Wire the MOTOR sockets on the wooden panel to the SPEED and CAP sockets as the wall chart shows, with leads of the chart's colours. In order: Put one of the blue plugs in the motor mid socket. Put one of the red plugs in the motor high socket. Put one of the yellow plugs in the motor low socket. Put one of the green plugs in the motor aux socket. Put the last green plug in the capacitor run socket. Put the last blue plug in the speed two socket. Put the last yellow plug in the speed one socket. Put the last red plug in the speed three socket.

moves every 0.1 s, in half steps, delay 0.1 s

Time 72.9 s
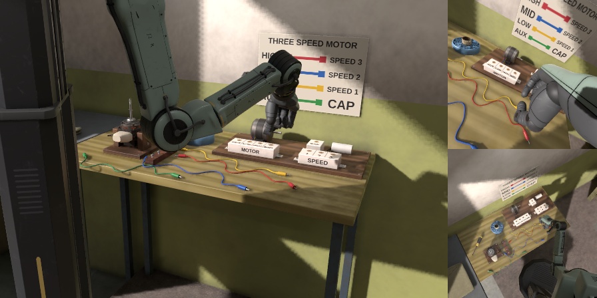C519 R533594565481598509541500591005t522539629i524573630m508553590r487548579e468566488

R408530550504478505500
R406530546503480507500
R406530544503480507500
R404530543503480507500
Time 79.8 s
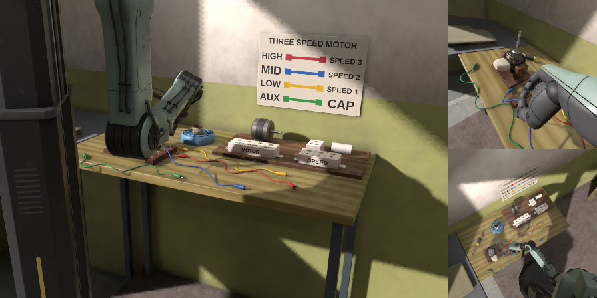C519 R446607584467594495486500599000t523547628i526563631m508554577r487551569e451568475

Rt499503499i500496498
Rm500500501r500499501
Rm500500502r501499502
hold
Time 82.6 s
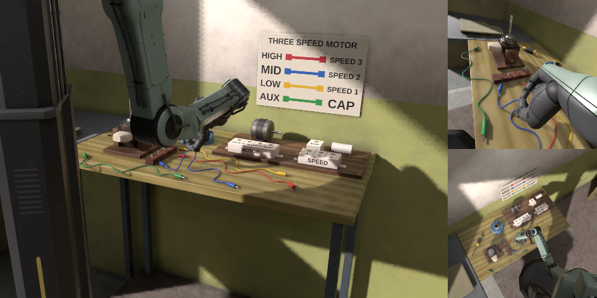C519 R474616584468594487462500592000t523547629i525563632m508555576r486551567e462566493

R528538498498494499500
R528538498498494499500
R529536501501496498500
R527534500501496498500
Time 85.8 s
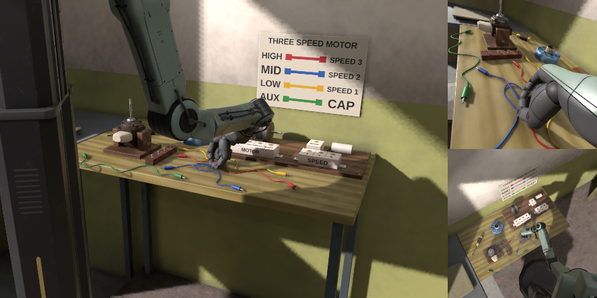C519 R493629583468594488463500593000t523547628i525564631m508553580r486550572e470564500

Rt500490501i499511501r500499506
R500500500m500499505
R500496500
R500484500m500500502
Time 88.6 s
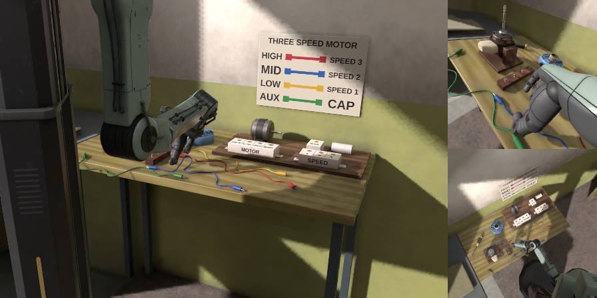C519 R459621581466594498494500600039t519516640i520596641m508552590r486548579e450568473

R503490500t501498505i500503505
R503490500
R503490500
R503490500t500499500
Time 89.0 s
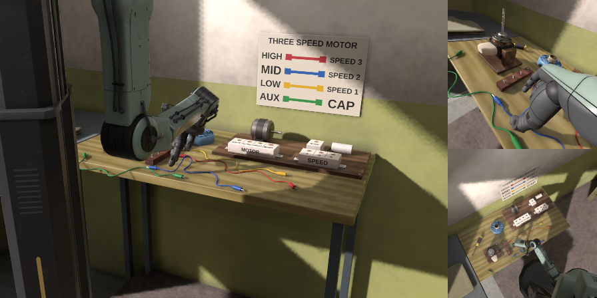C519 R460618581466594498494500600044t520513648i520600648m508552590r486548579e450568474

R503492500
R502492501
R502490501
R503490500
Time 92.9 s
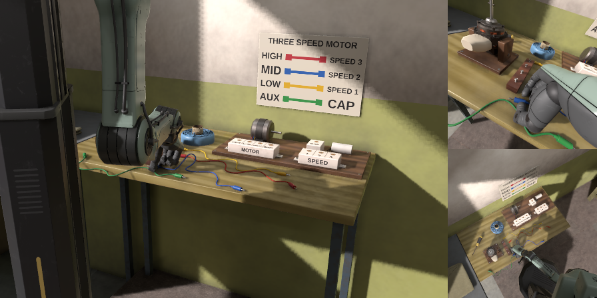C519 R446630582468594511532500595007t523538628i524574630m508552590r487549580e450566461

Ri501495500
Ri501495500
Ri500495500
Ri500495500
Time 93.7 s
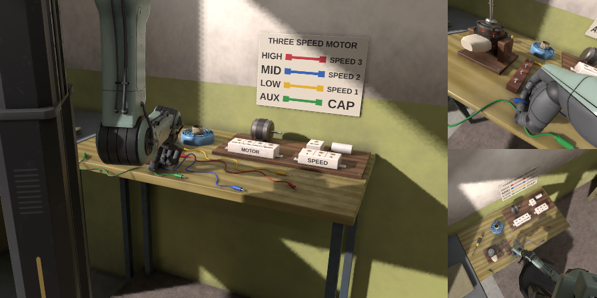C519 R446630582468594511532500595002t523537628i525563631m508552590r487548580e450566461

Rt500507498i501495497m500499496r500500496
Rt500507498i501493496
Rt500507498m500500496r500500496
Rm500500496r500500497
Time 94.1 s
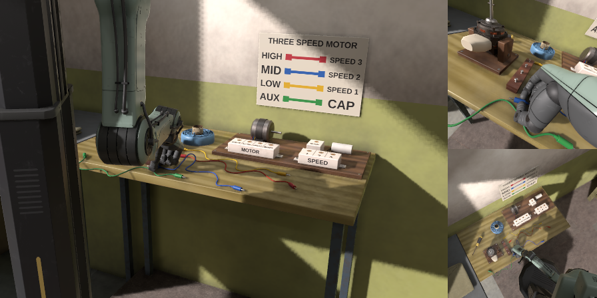C519 R446630582468594511532500595000t523539628i525563631m508551586r487549577e450566461

Rm500500496r500500497
Rm500500496r500500497
hold
Rt500507498m500500496r500501497
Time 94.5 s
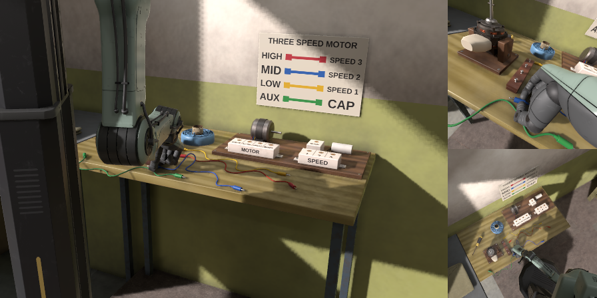C519 R446630582468594511532500595000t523539628i525563630m508552582r487549573e450566461

hold
Rm500501497r500501497
R500502500
R500488500498500499500t500508497i501493496m500502498r500501498
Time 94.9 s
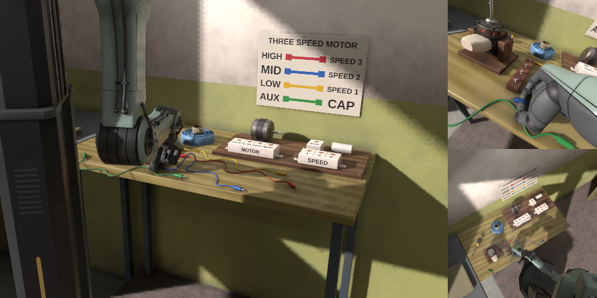C519 R446630582468594511532500595000t523539628i525563630m508552578r487550570e450566461

R502472501499500494500r500502499
R513458506499498484500t500506498i501495498
R528454510496498475500t500504499i500496499
R552462520496498468500i501496498m500500501
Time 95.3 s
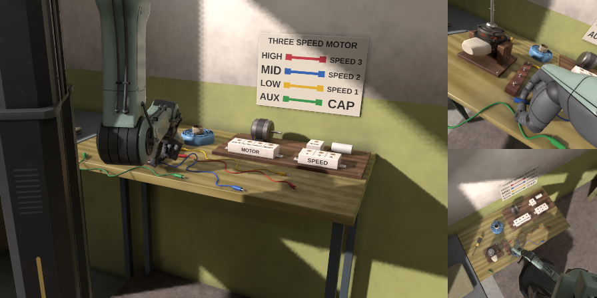C519 R448625583473596510531499595000t522539628i525563631m508554576r487552568e450566461

R572474526495496465500r500499501
R581480528494496464500t501505498i501495497
R581480528494498464500t501506498
R581480528494498464500t501507497i501494496r499501499
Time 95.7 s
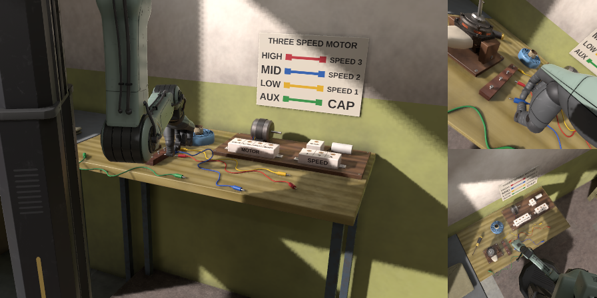C519 R463619587498600506528495596001t522539629i525563631m508554576r487551568e451567468

R581482528494496464500i501493496m500500499
R581484528495496462500t501508496
R583484529496498463500
R583482529496498463500
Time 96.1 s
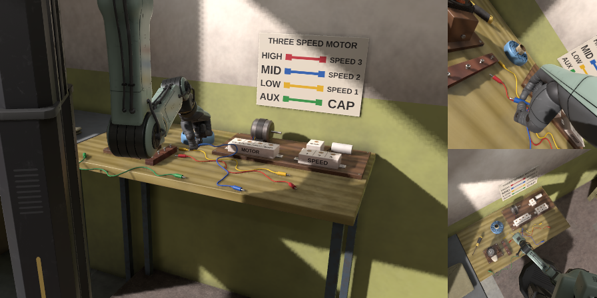C519 R482614593524597502524492597000t522539629i525563631m508554576r486552568e452568477

R581484528494496464500t501508497
R581484528494496464500
R581484528496498463500
R581484528496498463500
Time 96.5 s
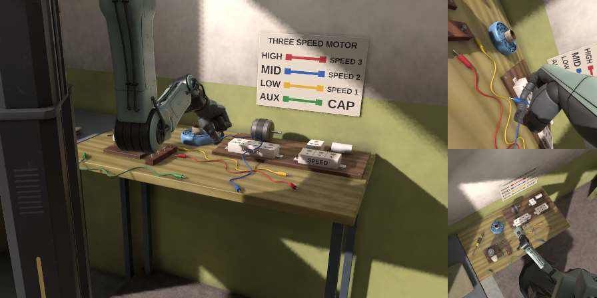C519 R501610599549587499519491598000t523539629i525563631m508554576r486552567e454568485

R581484528496496463500
R584486527496496463500
R582488526495496462500
R583486529495496462500
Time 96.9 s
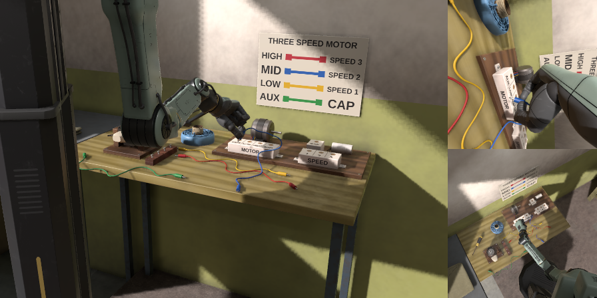C519 R521606605570571497515489598000t523539629i525563631m508554576r486552567e456567493

R581488528495496465500
R573498525497496466500
R559510520496496468500
R535524510497498473500
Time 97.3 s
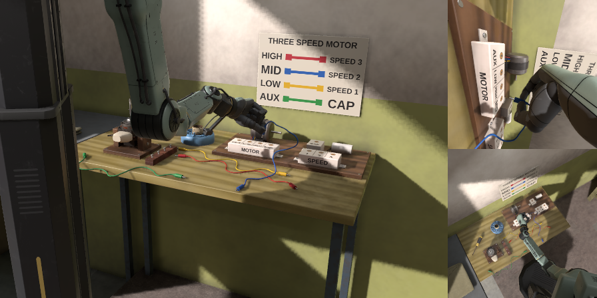C519 R539603611587550496510490599000t523539629i525563631m508554576r486552567e460565501

R512532504498498482500
R499522502
R497508500500498497500t501506497
Rt501504498i501496497
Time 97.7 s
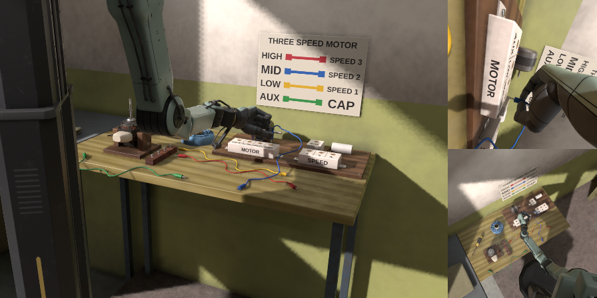C519 R544607612593537496508491599000t523539629i525563631m508554576r486552567e462564505

Rt500503498i501496498m500500501r500499501
Rm500500502
Rr501499502
Rm500499502
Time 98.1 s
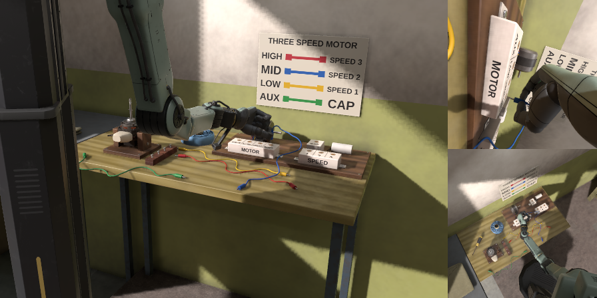C519 R544607612593536497507491599001t523539628i525563631m508554576r486551568e462564505

hold
Rt500505499r500500501
R502506501t501508497i501493496m500500501
R502512504t502512495i502490494
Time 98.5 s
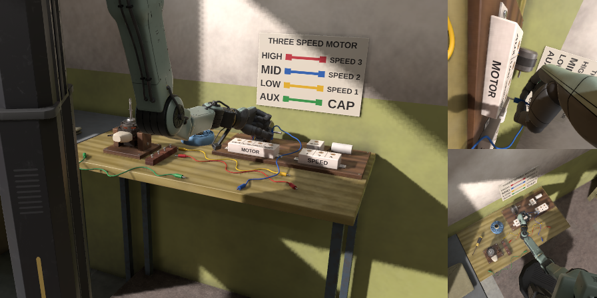C519 R544607612593536497507491599000t522539629i525563631m508553578r487551570e462564505

R502514504501500498500i502489493m500501499r500500499
R500514503t501513495i502488493m500501498r500501498
R498518499t501514494i500487492
R500520497t502517492i501485490m500500498
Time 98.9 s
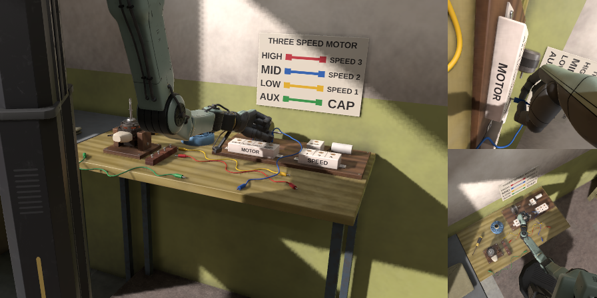C519 R544610613593536497507490599000t522539629i525563631m508554577r487551569e462563507

R500522497t504519490i504483488r500500499
R502524497t504521489i504481486
R501526496t505523487i504479484
R502530494t505525486i505477482
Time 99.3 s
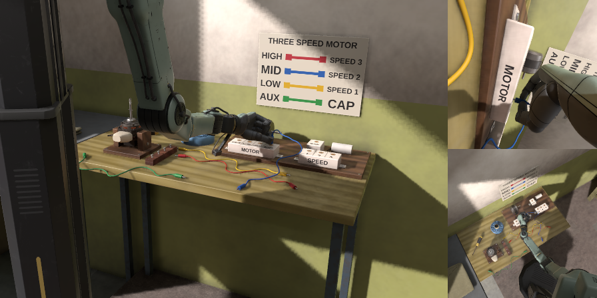C519 R544612613594535497507490599000t520540629i525563631m508554576r487552568e463563507

R502530494
hold
hold
hold
R501518496
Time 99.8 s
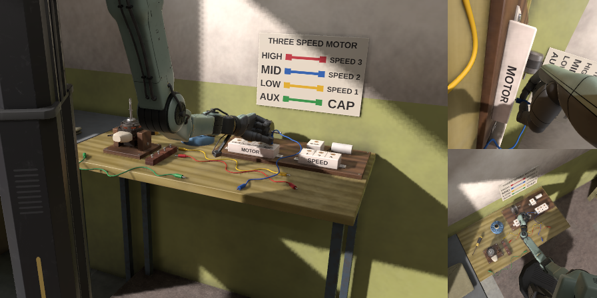C519 R544613613594535497507489599000t518541628i525563631m508554576r487551568e463563508

R501512496
R501504498497500500500
R501500498
R501504498
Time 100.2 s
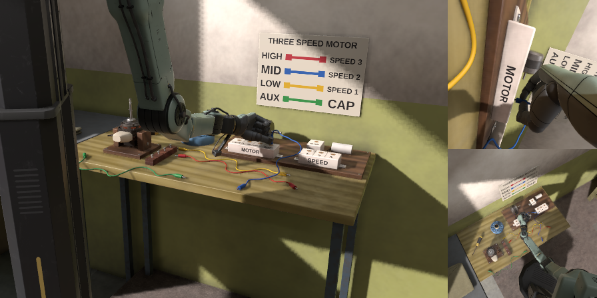C519 R544613613593536497507490599000t519541628i525563631m508554576r487551568e462563507

R501510498
R501516496
R501522496
R502530494
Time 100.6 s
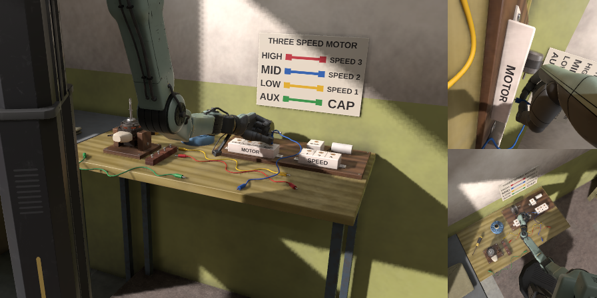C519 R544612613593535497507490599000t519541629i525563631m508554576r487551568e463563507

R500534493
hold
R503526495
hold
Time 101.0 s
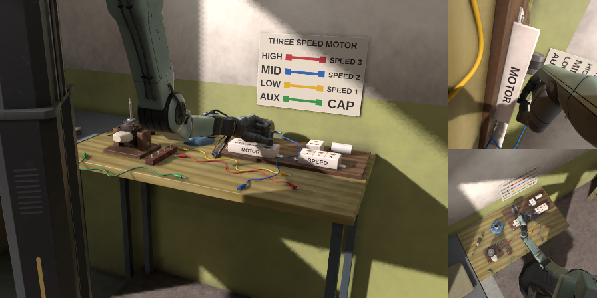C519 R544614612594535497507490599000t518541628i525563631m508554576r487551568e463563508

hold
R502518497
R504512498
R503504500
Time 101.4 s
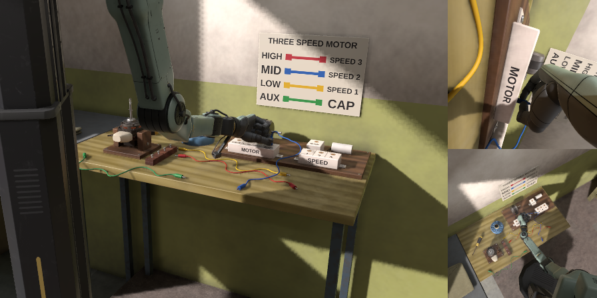C519 R544614612593536497507490599000t518541628i525563631m508554576r487551568e463563508

R504498501
R504500501
R504504501
R504510498
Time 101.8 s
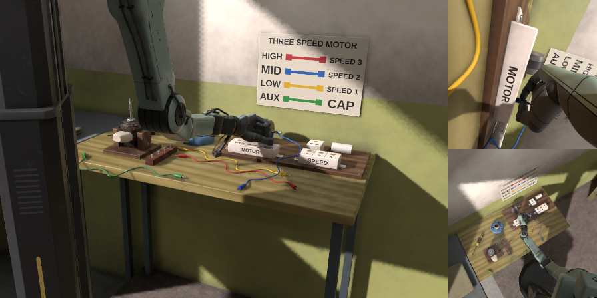C519 R544613612593536497507491599000t519541628i525563631m508554576r487551568e462563507

R504518498
R504524498
R503530495
R503530495
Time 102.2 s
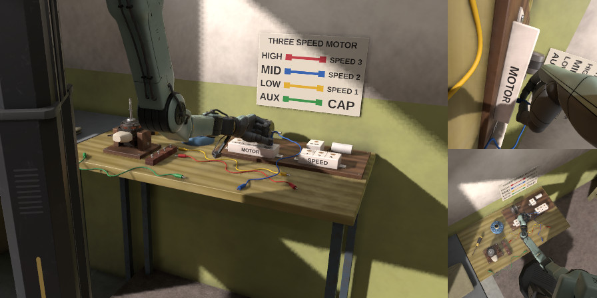C519 R544614612594535497507490599000t519541628i525563631m508554576r487551568e463563508

hold
hold
R505522496
R506514499
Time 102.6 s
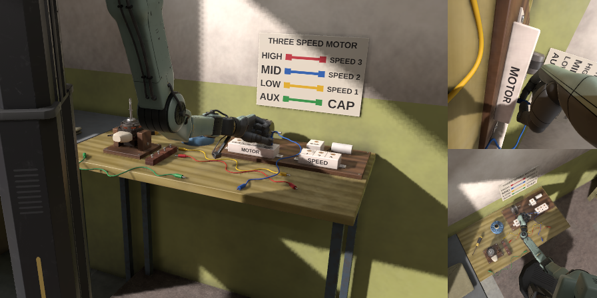C519 R544614612594535497507490599000t518541628i525563631m508554576r487551568e463563508

R507506500
R506500502
R506500502
R506502502
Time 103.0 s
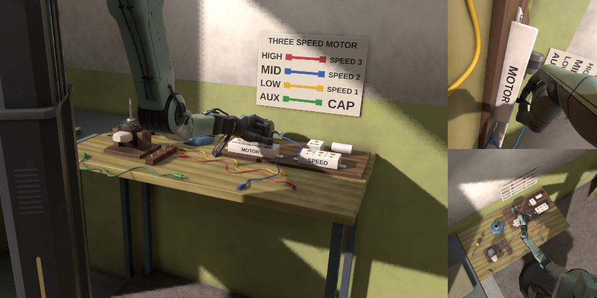C519 R544613612593536497507491599000t519541628i525563631m508554576r487551568e463563507

R506508502
R507516500
R506524499
R507530497
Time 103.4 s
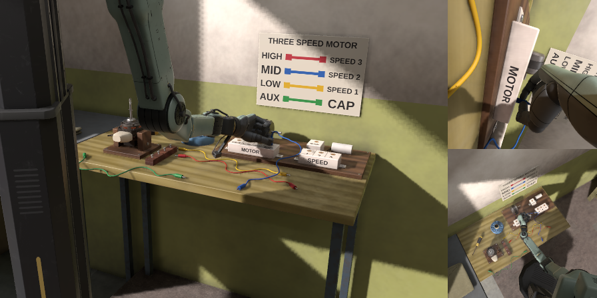C519 R544614612594535497507490599000t519541628i525563631m508554576r487551568e463563508

R507530497
R507530497
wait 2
R508522499
R509514501
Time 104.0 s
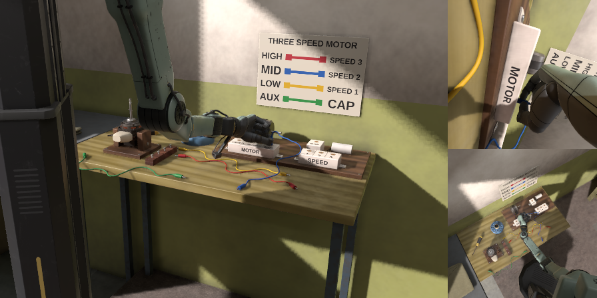C519 R544614612594535497507490599000t518541628i525563631m508554576r487551568e463563508

R510506502
R509500504
R511500505
R511502505
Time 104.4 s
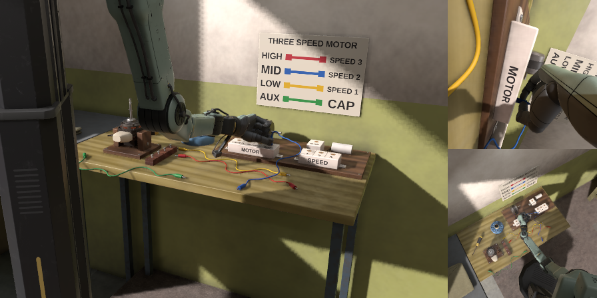C519 R544614613593536497507491599000t519540628i525562631m508554576r487551568e463563508

R510510502
R510518502
R510524500
R510530500
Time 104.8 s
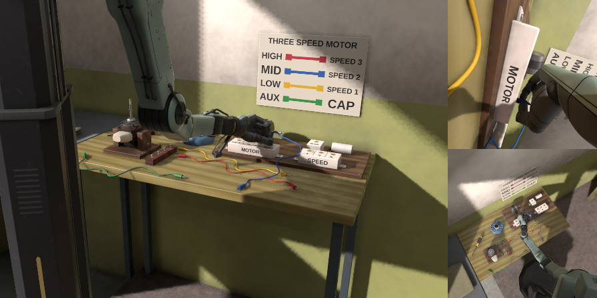C519 R544614613594535497507490599000t519540628i526562630m508554576r487551568e463563508

R510532500
hold
hold
R512522501
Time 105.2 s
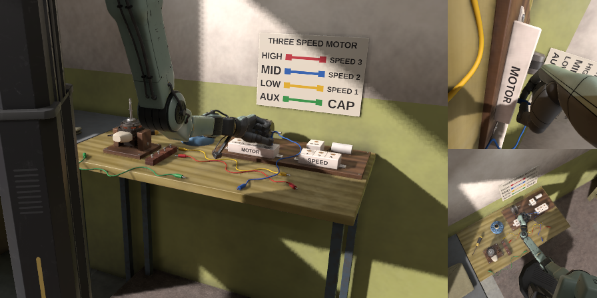C519 R544614613594535497507490599000t518540627i525562630m508554576r487551568e463562509

R512514504
R514506505
R514500508
R516500509
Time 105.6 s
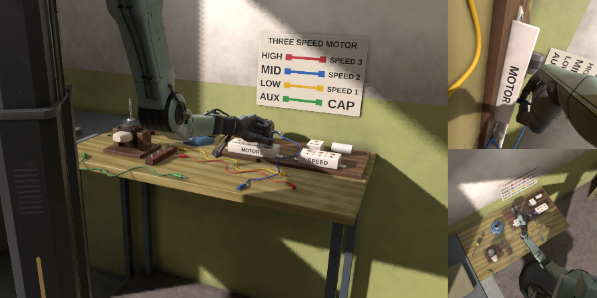C519 R544614613593536497507490599000t519540627i526562630m508554576r487551568e463563508

hold
R515508506
R515518506
R514524505
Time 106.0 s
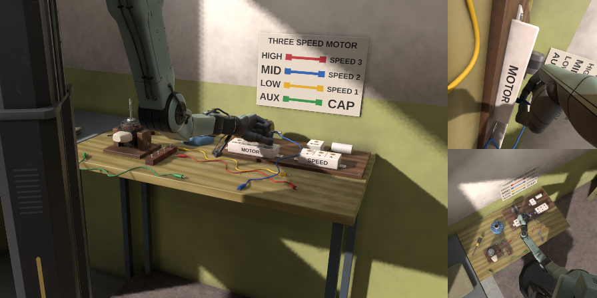C519 R544614613593536497507491599000t520539628i526561630m508554576r487551568e463563508

R515530503
R515532503
hold
hold
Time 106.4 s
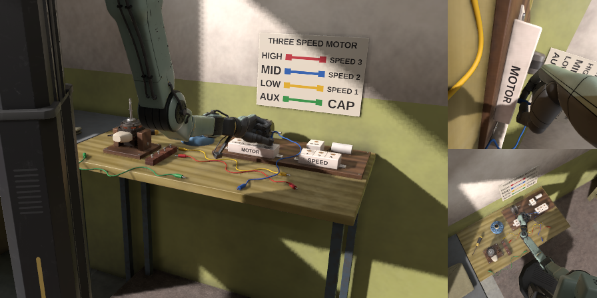C519 R545614613594535497507490599000t518540627i526562629m508554576r487551568e463562509

R510522502t506519492i504483489
R507516500t502507498i501494497
R504510501t500499500i500499500
R503502500i501500500
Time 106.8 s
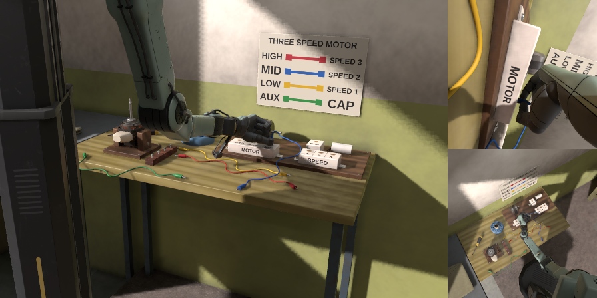C519 R544614613593536497507490599000t518540627i525562630m508554576r487551568e463563508

R503490500t500499500i500500499
R498474499t500499500i500501500
R490460500501500506500t499497499i499503499
R478458499501500516500t501493500i499509500m500499504r500499503
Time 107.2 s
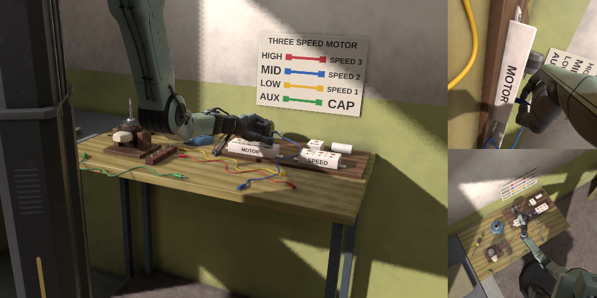C519 R544612613593536497507491599002t518537628i525563630m508554576r487551568e462563507

R463470496501500523500t503493501i498513500m500499507r500497507
R455480498500500527500t504497502i499510501m500500507r500497508
R448490498500500532500t503501501m500500507r500498507
R439502493500498534500t502503501m500500507r500500505
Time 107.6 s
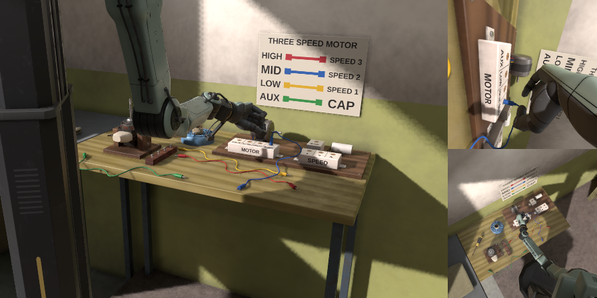C519 R537605612586550497508491599015t520531628i524575630m508553582r487549574e460565502

R433510492502498536500t501503500
R433510492502500538500t500503500r500500502
R434512493500500539500t500503500m500500501
R433512494501500537500r500500501
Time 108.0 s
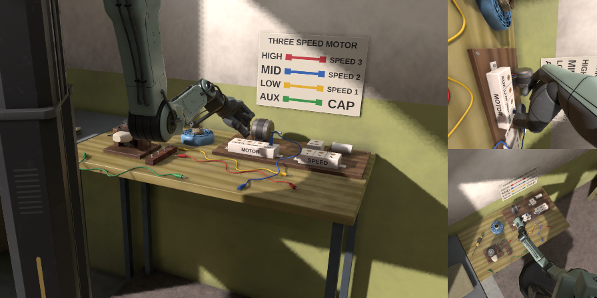C519 R521607611570571499509492599012t522534629i524577630m508553589r487548579e458566498

R434512493502500538500
R435512491501500540500
R435514491500500539500
R437514492501500537500
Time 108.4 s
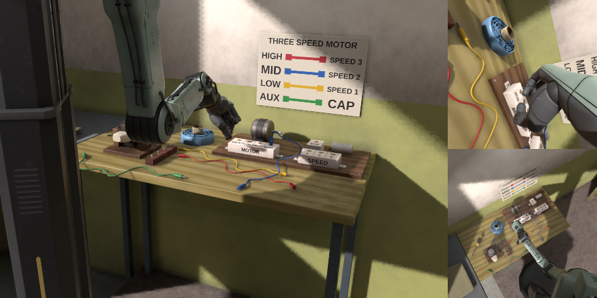C519 R506610610547588501510494599010t522536629i524577630m508553589r487548580e457566496

R437514492502500538500
R437514492501500540500
R437516492500500539500
R437516492500500539500
